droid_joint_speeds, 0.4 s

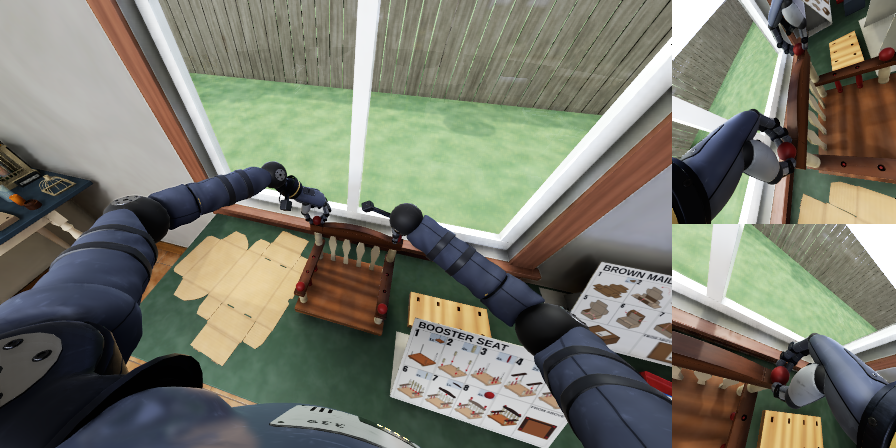R joints 50 17 -64 85 15 -85 72, 606 -60 297, 1 1 -100, 97 -26 0, 23, tips 15 28 124, 23 66 125, 6 66 125, -10 43 57, -22 41 52. L joints 65 43 -80 71 101 -48 -45, 612 213 295, 0 0 -100, -48 88 0, 22, tips 15 -29 124, 24 -66 125, 6 -66 125, -10 -42 56, -22 -41 51. Torso joints 929. Base. Head 14 49. Camera 125 20 877, 63 16 -76, 25 -97 0

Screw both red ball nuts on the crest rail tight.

[0.01, -0.41, 0.15, -0.44, -0.29, -0.65, 0.81, 0.92, 0.001, -0.007, 0.001, 0.000, 0.004, 0.001, 0.000, 0.001, 0.001, 0.000, 0.000, -0.003, 0.000, 0.000, 0.000, 0.07, -0.44, 0.18, -0.84, 0.37, -0.97, -1.55, 0.92, -0.001, 0.008, 0.004, 0.000, 0.000, 0.000, 0.000, -0.003, 0.002, 0.000, 0.000, 0.000, 0.000, 0.000, 0.000, 0.000, 0.000, 0.000, 0.000, 0.00, 0.00]
